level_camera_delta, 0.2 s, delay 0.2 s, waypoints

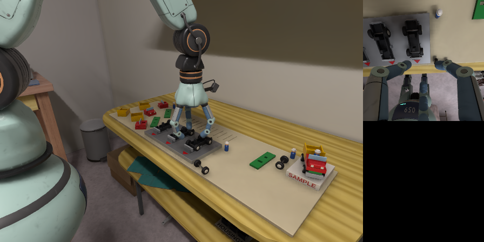R 23 278 545, 0 100 1, 12 1 -99, 55, tips 0 -37 147, 31 18 146, -30 17 146. Base. Camera 384, -1 41 91, 100 2 0

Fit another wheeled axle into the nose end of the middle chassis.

R513531438499524500506t500498501i503502500m496502500 B500500500
